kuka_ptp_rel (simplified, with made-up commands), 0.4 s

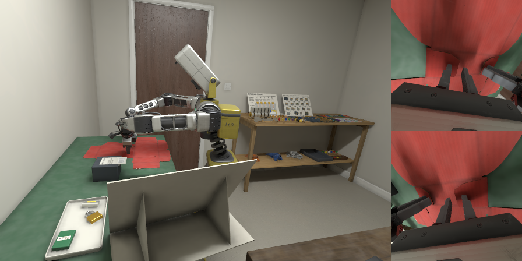R joints 90 35 -106 75 118 -65 20, 518 -134 29, -7 41 -91, 16 -90 -42, 25. L joints 88 18 -102 81 98 -54 70, 499 -29 28, 8 -41 -91, 17 -89 42, 24. Torso joints 402. Base. Camera 157 1174 517, -4 -96 -28, -100 3 6

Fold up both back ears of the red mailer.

R: PTP_REL {A1 9.03, A2 3.03, A3 -2.42, A4 5.25, A5 0.34, A6 -5.26, A7 3.92}
R: GRIP(37.7)
L: PTP_REL {A1 7.12, A2 2.89, A3 1.49, A4 6.33, A5 1.94, A6 -7.54, A7 4.55}
L: GRIP(37.9)
SET_torso({t1 -1.5})
